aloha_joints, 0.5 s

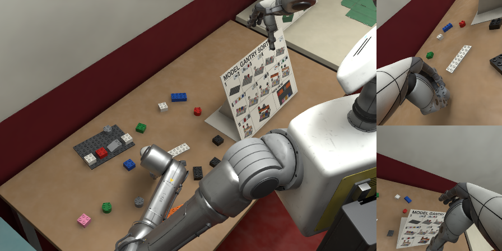R joints 92 50 -58 110 -110 96 -104, 559 -54 501, 0 0 -100, 100 0 0, 104, tips 9 -10 133, 25 112 135, 7 113 135, -11 113 131. L joints -3 46 -33 118 13 -56 39, 483 313 58, 0 0 -100, -99 16 0, 23, tips 15 -30 134, 26 -69 136, 8 -69 135, -11 -44 62. Torso joints 931. Base. Camera -386 624 1306, 61 -30 -74, -37 -93 7
[-0.056, 0.809, -0.569, 2.066, 0.226, -0.980, 0.689, 0.22, 0.015, -0.030, 0.134, 0.026, -0.069, 0.136, 0.008, -0.069, 0.135, -0.011, -0.044, 0.062, 1.600, 0.866, -1.008, 1.924, -1.927, 1.683, -1.808, 1.00, 0.009, -0.010, 0.133, 0.025, 0.112, 0.135, 0.007, 0.113, 0.135, -0.011, 0.113, 0.131, 0.931, 0.000, 0.000, 0.000]

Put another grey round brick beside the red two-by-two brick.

[0.115, 0.840, -0.493, 1.878, 0.370, -1.005, 0.727, 0.07, 0.020, -0.071, 0.116, 0.022, -0.046, 0.127, 0.005, -0.048, 0.125, -0.011, -0.046, 0.060, 1.601, 0.866, -1.007, 1.925, -1.926, 1.685, -1.807, 1.00, 0.009, -0.010, 0.133, 0.025, 0.112, 0.135, 0.007, 0.113, 0.135, -0.011, 0.113, 0.131, 0.930, 0.000, 0.000, 0.000]
